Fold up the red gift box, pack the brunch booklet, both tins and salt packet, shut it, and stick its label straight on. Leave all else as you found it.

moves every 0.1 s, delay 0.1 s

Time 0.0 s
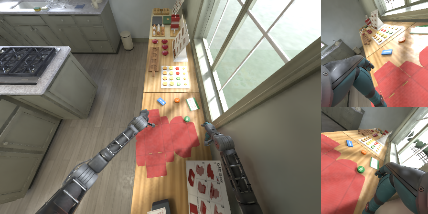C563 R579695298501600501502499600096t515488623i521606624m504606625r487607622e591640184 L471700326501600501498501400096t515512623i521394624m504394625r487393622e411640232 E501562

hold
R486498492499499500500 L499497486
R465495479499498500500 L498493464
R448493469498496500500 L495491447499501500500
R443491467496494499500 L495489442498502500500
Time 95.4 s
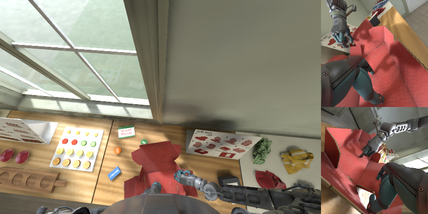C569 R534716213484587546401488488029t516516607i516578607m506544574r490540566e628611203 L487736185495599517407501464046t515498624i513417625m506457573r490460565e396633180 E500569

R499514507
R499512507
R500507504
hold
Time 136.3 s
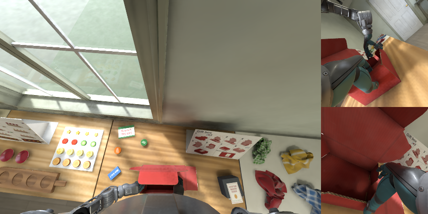C568 R526724189499600503524497597096t513492624i523621617m502603625r488597621e598629166 L466727193538590523408540496004t514462623i515430625m506454562r490457556e385616168 E500569

Rt502502501m502501500
L500513500499500501500
hold
hold
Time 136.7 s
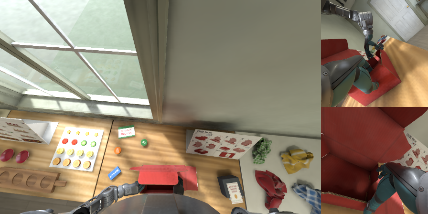C568 R526724189499600503524497597096t513491624i523621617m502603626r488597621e598629166 L467727193540589523409542496006t514463623i515431625m506453561r490457556e385616168 E500569

L500513500499500502500t501497500i500502500m500501501
L501513500499500503500t500499500i500501500m500500501
L501513500499501504500t500502500i500498500
L502513500500501504500t500504500i500496500m500500501
L502513500500500504500t500504500i500496500m500500501
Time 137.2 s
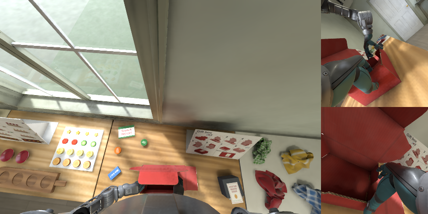C568 R526724189499600503524497597096t513491624i523621617m502603626r488597621e598629166 L467727193538590522408540496008t514464623i515430625m507453561r490457556e385616168 E500569

L502513500499500505500
L502513499499500505500t500504500i500501500m500500502r500500501
L502514499499500505500i500504500m500500504
L502514499499500505500
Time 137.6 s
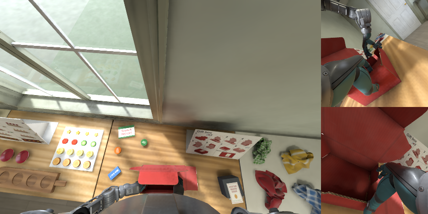C568 R526724189499600503524497597096t513491624i523621617m502603626r488597621e598629166 L467727193534591523407536496014t513469623i515427625m507454559r490457556e385615168 E500569

L502514499499500505500m499499506
hold
Lm499499507
hold
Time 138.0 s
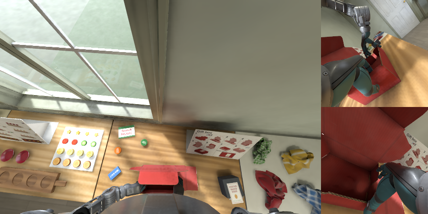C568 R526724189499600503524497597096t513491624i523621617m503603626r488597621e598629166 L467727193531592522406533496013t513471623i515430625m506454559r490457557e384615168 E500569

Lm500499508
Lt502501501i500501500m500501514r500503508
L502514499500501503500t502499501i500500501m500502516r500503510
L502513500500501504500t501499501i500498500m500501514
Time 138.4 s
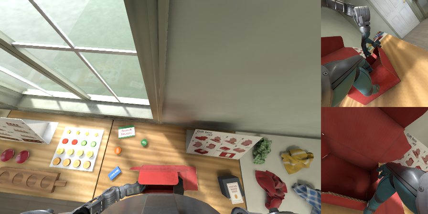C568 R526724189499600503524497597096t513491624i523621617m503603626r488597621e598629166 L467727193531592522406533496014t514471623i515430625m506455560r490458558e384615168 E500569

L503513500499500505500t500497501i500499500r500500503
L504513500499500505500t500497501
Lt500496500i500501500
L504512500500500504500t500495500i500501500
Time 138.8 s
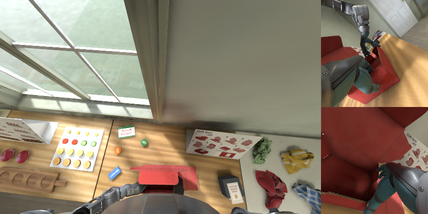C568 R526724189499600503524497597096t513492624i522621617m503603626r488597621e598629166 L467727193528593522405530496011t515469625i515427625m507458563r490460566e384614168 E500569

L503512500499500505500t500495500
L503511500499500505500t500495500i500501500
Lt500497498i500504499
L503510501500500504500t502485494i502517496m499499506r500499498
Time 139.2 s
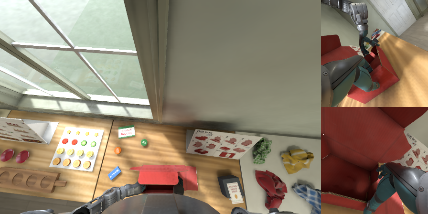C568 R526724189499600503524497597096t513491624i523621617m503603626r488597621e598629166 L467727193524595522403526496006t515464625i515427625m507458566r490460566e383614168 E500569

Lt503474487i504527491m499499503r500500497
Lt504470485i505529489m500498501r500500497
Lt504470485i504522491m500498500r500500497
Lt504470485m500499500r500500497
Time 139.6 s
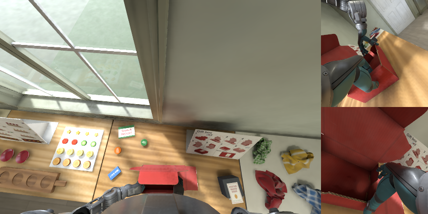C568 R526724189499600503524497597096t513492624i523621617m503603626r488597621e598629166 L467728193522595522403524496000t515461623i518442622m507456564r490460563e383614168 E500569

Lt504474488i498517492
L502505500t501489496i493506497r500500501
L502501501t500501500i496499500
L502499501i498498500
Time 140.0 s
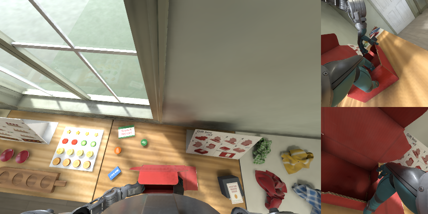C568 R526724189499600503524497597096t513491624i523621617m503603626r488597621e598629166 L467728193521595522403523495000t515461623i524443623m507454563r490460561e383614168 E500569

L502498501500501499500i500499500
Rt501504501 L501497501
L500497501500500498500
hold
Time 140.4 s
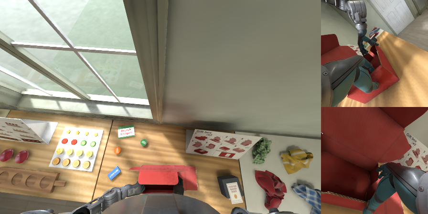C568 R526724189499600503524497597096t514491624i523621617m503603626r488597621e598629166 L467727193522595522403523496002t514465624i522440623m507455564r490460562e382613169 E500569

L500500501
Lt501497499i500502499
hold
Lt501496498
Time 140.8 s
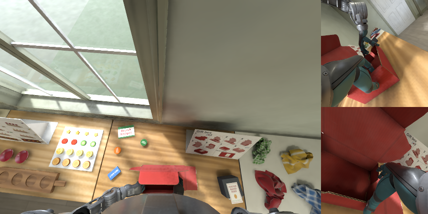C568 R526724189499600503524498597096t514492624i523621617m503603626r488597621e598629166 L467726193523595522403524496002t515464624i522440623m507455564r490460562e382613168 E500569

Li499502499
Rt501500500i498477509
Rm501502500 L499501502t500495499i499503499
Rt501499500 Lt501495499
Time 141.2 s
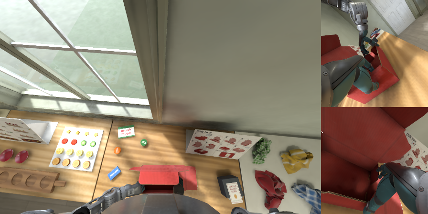C568 R526724189499600503524497597096t514493624i523621617m503603626r488597621e598629166 L467726193523595522403524496002t515464623i521440623m507455564r490460562e382613168 E500569

Ri498478509 Li500503499
Rt501500500 Lt501495499
Rt501502501i498477509m502501500
Rt501504501i498476509m502500500 Lt501496499i496498501m500502510r500500503
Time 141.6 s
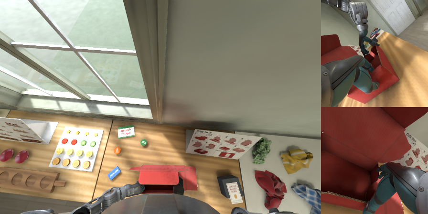C568 R526724189499600503524497597096t514491624i523622617m502604626r488597621e598629166 L467726193523595522403524496001t515463623i521440623m507455564r490460562e382613169 E500569

Lt502489496i496503499m500502507r500500501
L500500501500500499500t503481492i498511496m500500502r500499498
Rt501505501i498475509 L501500501500500498500t502477490i501517493m500500497r500500497
Rt501505502 L501501501500500498500t502476489i502518492m500500497r500500497
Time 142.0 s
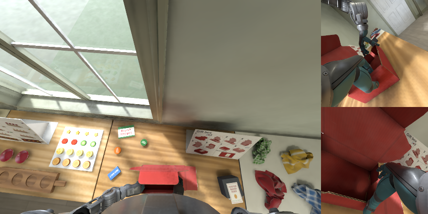C568 R526724189499600503524498597096t514492624i523621617m502604625r488597621e598629166 L467726193524595522403525496000t515461623i517441622m507456569r490459562e382613169 E500569

L501501501500500498500t503474487i503520491m500500497r500500497
Rt501505502m502500500 L501500501500500498500m500500497
Rt501506501i498474510m502499500 Lt504473487i504522490m500500497r500499497
Lm500500497
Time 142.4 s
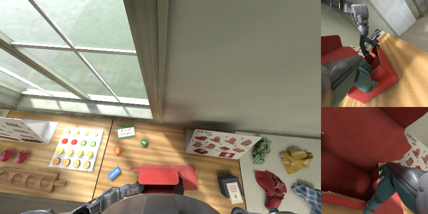C568 R526724189499600503524497597096t514492624i523621616m503604625r488597621e598629166 L466726193526594522404527496000t514460622i516441623m507456566r490459559e382613168 E500569

Lm500499498r500499498
Rt502507502m501500500
Rt502505502i498475509 Lt502477490i502519492m500499499r500499499
Ri498475510m501500500 L502501501t501482493i501514494
L502502501t500486495i501510496
